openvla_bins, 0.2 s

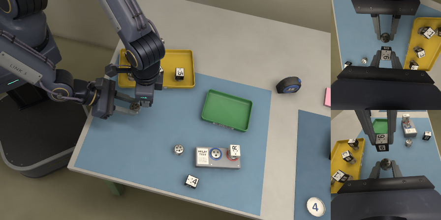R -103 -10 874, 81 25 53, 0 90 -43, 32. L -57 -35 828, -6 44 90, 6 -90 44, 29. Camera 865, 6 -43 -90

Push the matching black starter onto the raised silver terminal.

131 125 129 129 129 132 1 124 128 131 128 128 128 0
